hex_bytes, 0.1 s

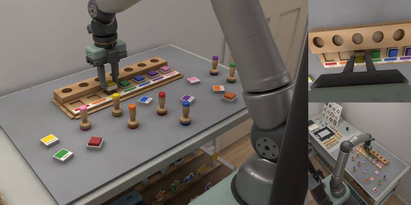R -141 455 887, 0 100 0, 77 0 63, 32. Camera 1371, -1 51 86, 100 1 0

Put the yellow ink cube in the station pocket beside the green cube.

8007FD817800800800CCF
